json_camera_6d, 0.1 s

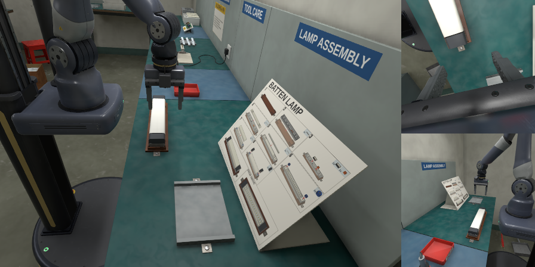R -110 -89 717, -8 82 57, 99 -1 15, 80. Base. Camera 527, 9 -82 -57
{"arm": {"position": [-0.110, -0.089, 0.717], "rotation": [-0.126, -0.573, 0.810, 0.989, -0.010, 0.147], "gripper": 0.080}, "base": [0.000, 0.000, 0.000]}

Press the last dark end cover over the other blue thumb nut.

{"done": true}
